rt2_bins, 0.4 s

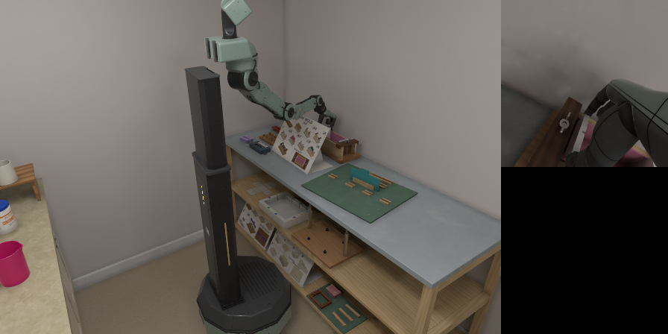R 797 336 140, 1 13 -99, 100 3 1, 49, tips 19 9 149, 19 101 150, 8 54 76, -14 51 67. Base. Camera -575 -1562 1080, 35 81 -47, 91 -42 -5

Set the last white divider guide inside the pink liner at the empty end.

0 128 129 116 126 129 128 180 128 128 128 128 128 128 128 128 128 128 128 128 128 128 128
